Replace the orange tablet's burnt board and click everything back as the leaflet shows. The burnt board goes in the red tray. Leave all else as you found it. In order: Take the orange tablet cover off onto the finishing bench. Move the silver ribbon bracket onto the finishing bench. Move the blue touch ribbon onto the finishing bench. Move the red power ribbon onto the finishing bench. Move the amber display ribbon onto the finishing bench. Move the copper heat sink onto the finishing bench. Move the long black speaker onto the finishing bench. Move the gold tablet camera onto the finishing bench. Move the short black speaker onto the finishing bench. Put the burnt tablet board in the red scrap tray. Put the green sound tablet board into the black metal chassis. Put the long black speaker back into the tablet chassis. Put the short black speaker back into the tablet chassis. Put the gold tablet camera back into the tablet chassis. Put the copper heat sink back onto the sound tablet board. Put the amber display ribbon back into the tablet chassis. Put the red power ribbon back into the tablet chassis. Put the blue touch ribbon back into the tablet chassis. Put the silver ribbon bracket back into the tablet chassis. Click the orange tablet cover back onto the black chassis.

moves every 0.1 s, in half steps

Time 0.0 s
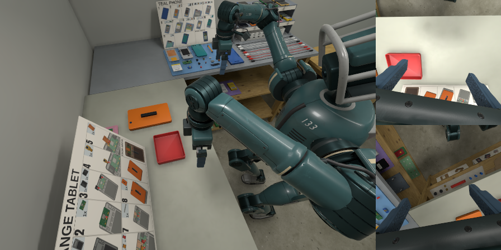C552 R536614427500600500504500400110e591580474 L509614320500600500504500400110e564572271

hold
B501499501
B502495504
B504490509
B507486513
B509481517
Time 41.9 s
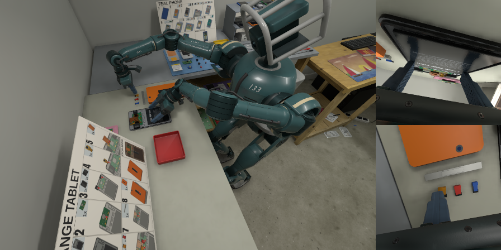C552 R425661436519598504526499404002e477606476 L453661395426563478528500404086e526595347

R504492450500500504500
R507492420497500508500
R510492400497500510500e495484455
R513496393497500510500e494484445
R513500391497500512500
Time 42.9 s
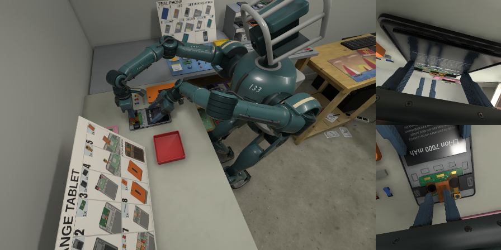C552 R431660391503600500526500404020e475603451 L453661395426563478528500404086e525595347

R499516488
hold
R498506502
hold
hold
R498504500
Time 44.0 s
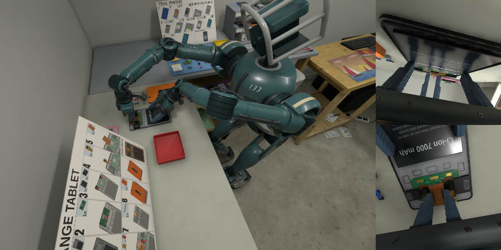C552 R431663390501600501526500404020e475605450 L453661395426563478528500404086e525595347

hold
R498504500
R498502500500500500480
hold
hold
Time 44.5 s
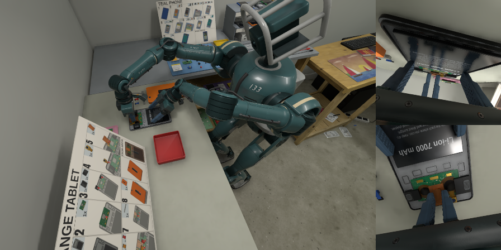C552 R431663390501600501526500404013e475605450 L453661395426563478528500404086e525595347

hold
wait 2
R498498500
R498490500
R498482500
R498482500
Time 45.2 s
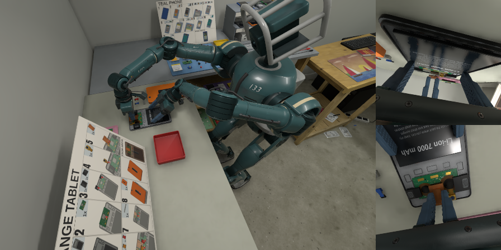C552 R431661390501600501526500404013e475604450 L453661395426563478528500404086e525595347

R498484500
R498486504
R490490519500500502500
R479494540497500506500
R468498563497500510500
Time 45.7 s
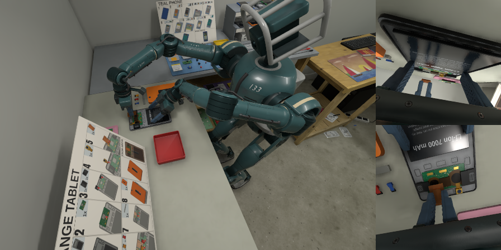C552 R429657395498600499526500404013e475602454 L452661395426563478528500404086e525595347

R462504578496500514500e503492573
R462516582496500514500e507496575
R462524580496500514500
R468526567497500512500
R476524548499500508500
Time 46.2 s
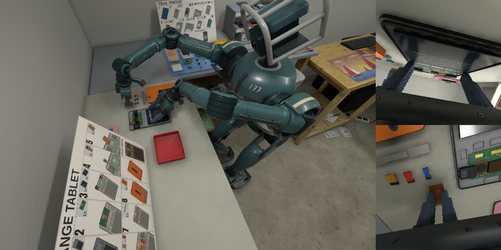C552 R420661415486599496526500404013e477602472 L452661395426563478527500404086e526595347

R487520525500500504500
R495518507
R496514502
R498512500
hold
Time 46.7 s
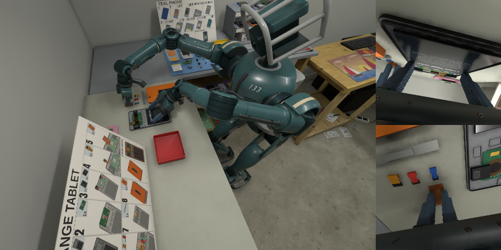C552 R419665417484599496526500404013e477604475 L453661395426563478528500404086e526595347

R498504500
hold
hold
R498504500500500500510
R498504500500500500509
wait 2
R498498500
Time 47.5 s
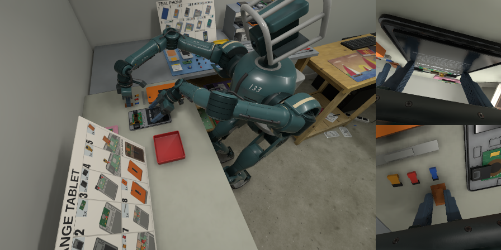C552 R419665417484599496526500404022e477604475 L453661395426563478528500404086e526595347

R498490500
R501484488500500498511
R511484471502500496500
R522486448503500494500
R533484429503500490500
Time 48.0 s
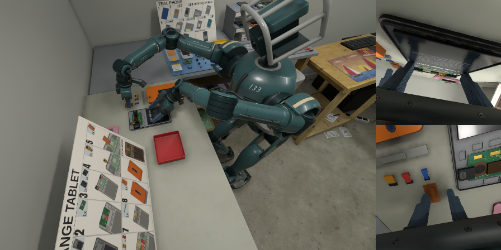C552 R422661411487599497526501404033e477602471 L453661395426563478528500404086e526595347

R538486416501500488500
R539492412503500488500
R539500412503500488500
R539506412503500488500e504498420
R536510422501500490500
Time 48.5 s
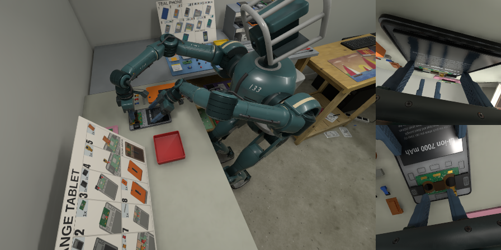C552 R433659388497600500526501404033e476602451 L453661395426563478528500404086e526595347

R527512439501500492500
R517516460501500494500
R506518483
R500514496
hold
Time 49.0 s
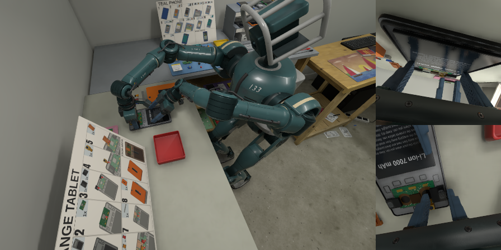C552 R437662379501600501526500404033e476604442 L453661395426563478528500404086e526595347

hold
hold
R496504502
R496506502
R496510500
R498512500
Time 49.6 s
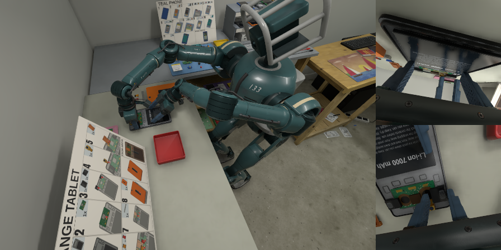C552 R437663379501600501526500404033e476604442 L453661395426563478528500404086e526595347

R498512500
R498508500
R498506500
R498504500500500500467
hold
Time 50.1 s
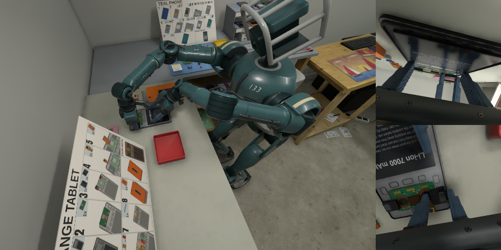C552 R437664379501600501526500404029e476605443 L453661395426563478528500404086e526595347

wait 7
R498504502
hold
hold
R498498502
R498492502
R498484500
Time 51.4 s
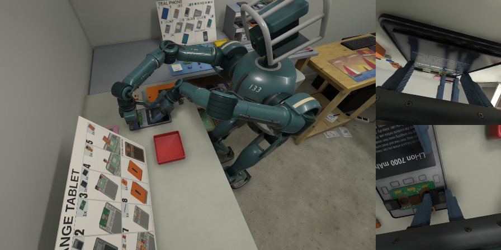C552 R437664380501600501526500404026e476604443 L453661395426563478528500404086e526595347

R498482500
R498482498
R498486502
R492490519
R483492542
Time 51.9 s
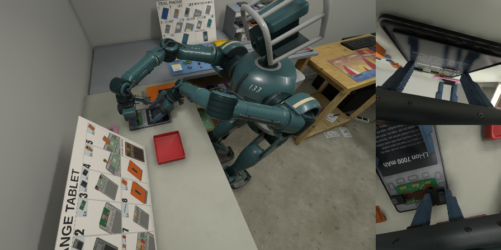C552 R436659381501600501526500404026e476602444 L453661395426563478528500404086e526595347

R474494567
R466496583
R463498590
R465502590
R465504592e503498559
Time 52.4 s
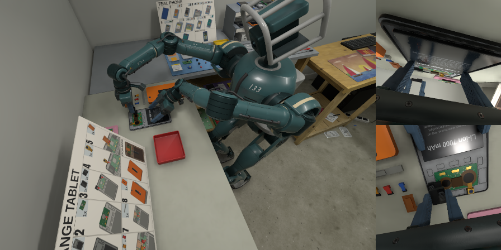C552 R428658402501600500526500404026e475602460 L453661395426563478527500404086e526595347

R465508592
R463512590
R465516590
R465520590
R466522587
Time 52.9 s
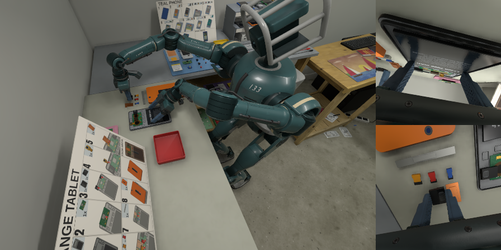C552 R419660426501600500526500404026e477604474 L453661395426563478527500404086e526595347

R471520571
R477518554
R487516529
R495516509
R498514500
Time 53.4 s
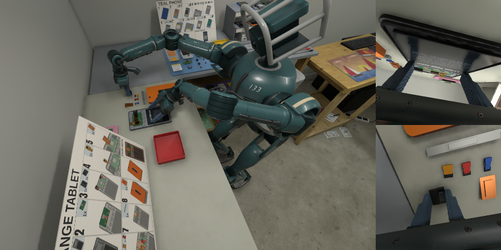C552 R415665438501600500526500404026e477607478 L453661395426563478528500404086e526595347

R498512500
hold
hold
R498506500500500500510
R498506500500500500509
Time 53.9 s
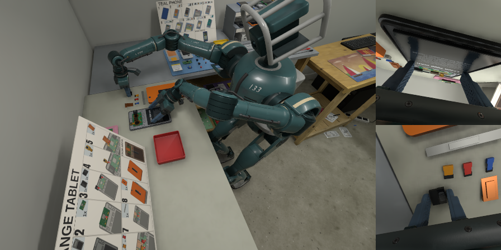C552 R415666438501600500526500404035e477608478 L453661395426563478528500404086e526595347

hold
hold
R498498498
R498490500
R502484486
R508484467
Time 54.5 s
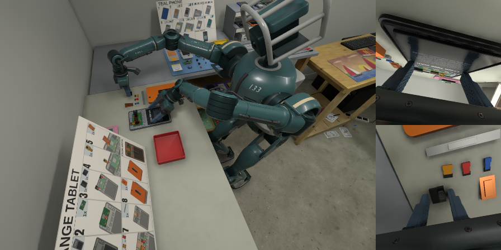C552 R415664437500600500526500404035e477607478 L453661395426563478528500404086e526595347

R514484437500500498483e496484467
R518484414e494484453
R522484402500500500500e492484445
R524490398
R522494396
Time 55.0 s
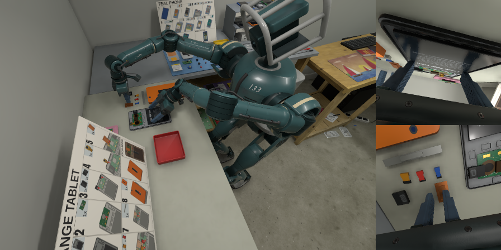C552 R421659416501600501526500404018e476603466 L453661395426563478528500404086e526596347

R522498396
R524504396
R524508396
R521512406
R517512425
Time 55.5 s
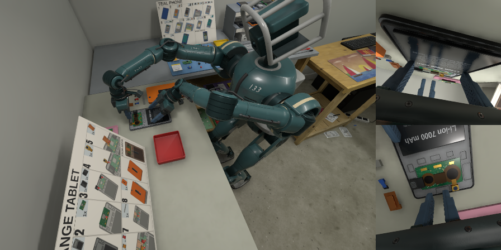C552 R428660389501600501526500404018e476604445 L453661395426563478528500404086e526596347

R510514453
R502516480
R498514496
hold
R498504500
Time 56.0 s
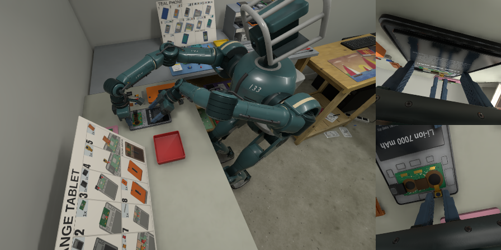C552 R429662383501600500526500404018e476606440 L453661395426563478528500404086e526596347

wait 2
R496504500
R496506500
R498510500
R498510500
R498510500
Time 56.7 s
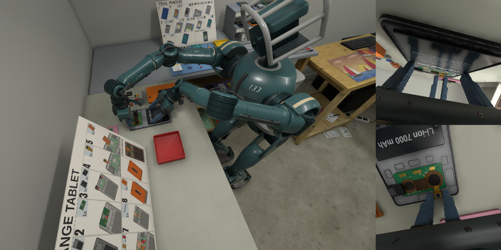C552 R429664383501600500526500404018e476607440 L453661395426563478528500404086e526596347

R498508500
R498506500
hold
R498502500500500498482
hold
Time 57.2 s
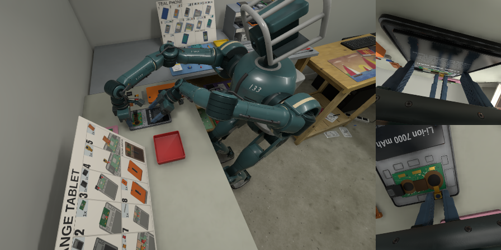C552 R429664382501600500526500404013e476607440 L453661395426563478528500404086e526596347

hold
hold
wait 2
R498498500500500500500
R498490500
R498482500
